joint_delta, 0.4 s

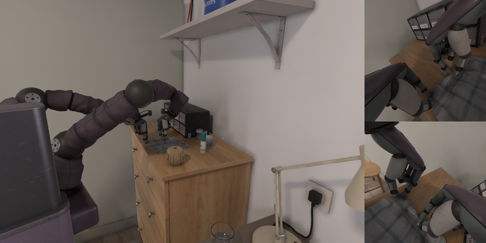R joints -22 -45 -72 99 -20 64 -59, 122 -675 26, 0 12 -99, 100 2 0, 0, tips 15 33 141, 15 47 142, 7 36 73, -9 33 63, -22 33 57. L joints -80 75 19 60 -58 46 85, 156 -590 16, -12 -15 -98, -76 65 0, 0, tips 15 -33 141, 15 -47 142, 7 -36 68, -9 -35 59, -23 -35 53. Torso joints 497. Camera -785 -61 410, 74 -62 -26, -64 -77 0

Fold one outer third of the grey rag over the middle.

Rt502521493i505480490m500501494r500502495l499502496 L497499498505500499505500t501479493i504521490m500499497r500498498l500500499
